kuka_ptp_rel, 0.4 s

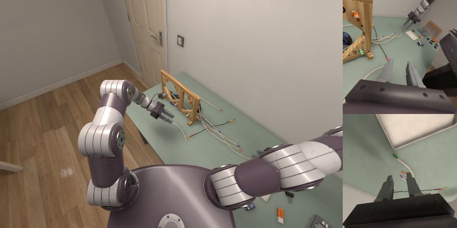R joints 75 45 17 101 -129 -34 28, 248 -513 86, 39 20 -90, -50 87 -2, 36. L joints -1 38 34 75 -122 -76 -131, 428 -1 208, -31 -82 -48, -94 21 26, 36. Torso joints 759. Base. Head 0 54. Camera 15 -3 825, 59 0 -81, 0 -100 0

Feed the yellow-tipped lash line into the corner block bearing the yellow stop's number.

R: PTP_REL {A1 -5.18, A2 -3.10, A3 -5.02, A4 -2.58, A5 -1.49, A6 -16.35, A7 1.72}
L: PTP_REL {A1 -0.05, A2 -0.01, A3 -0.01, A4 0.00, A5 0.02, A6 0.03, A7 0.03}
